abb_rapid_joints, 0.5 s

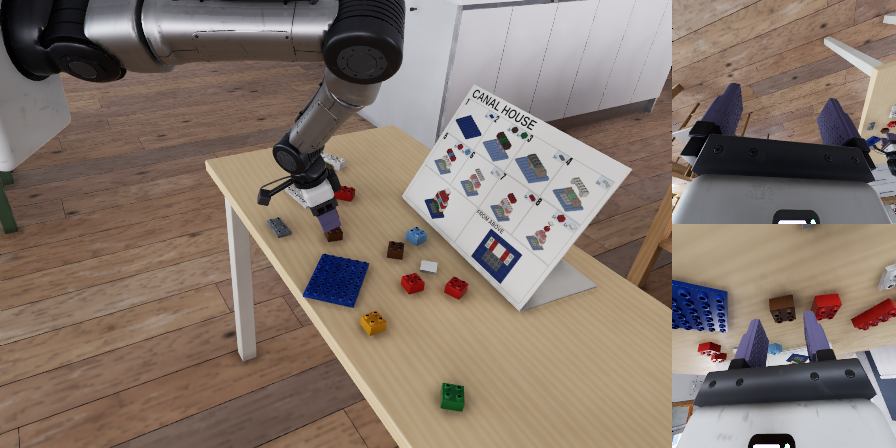R joints 39 102 -94 126 31 -49 -54, 214 -558 56, 17 -32 -93, 93 37 4, 46. L joints 82 42 -74 106 85 -97 -113, 520 177 299, 7 -6 -100, 7 -100 7, 94. Torso joints 382. Base. Camera -675 -606 640, 83 3 -56, 6 -100 5
T_ROB_R: MoveAbsJ [38.6,101.6,-94.5,125.7,30.6,-48.8,-53.5], vmax, fine, tool0;
T_ROB_R: g_MoveTo 45.7;
T_ROB_L: MoveAbsJ [82.1,41.5,-74.1,106.3,85.0,-96.8,-112.7], vmax, fine, tool0;
T_ROB_L: g_MoveTo 94.0;
Set_torso [381.8];
Set_base [0.0,0.0,0.0];

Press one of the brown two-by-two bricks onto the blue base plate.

T_ROB_R: MoveAbsJ [37.8,101.4,-93.3,123.0,36.7,-45.2,-58.2], vmax, fine, tool0;
Set_base [-0.1,0.2,0.0];
